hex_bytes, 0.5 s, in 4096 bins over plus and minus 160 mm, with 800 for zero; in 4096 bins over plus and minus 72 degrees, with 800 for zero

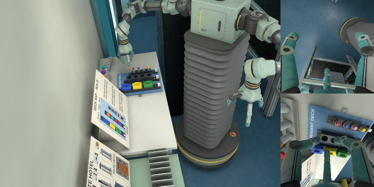R -192 974 1391, 0 100 -1, 98 -1 -22, 40, tips 0 -28 146, 24 14 147, -25 14 147. L 389 864 775, 0 100 0, -76 0 65, 142, tips 0 82 147, 71 -41 147, -71 -41 147. Base. Camera 1136, -7 67 74, 99 11 0

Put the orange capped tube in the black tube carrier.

45930F80D80880E6B8B868008008008008008008008008008008057FE800800800000800800800800800800800800800800800800
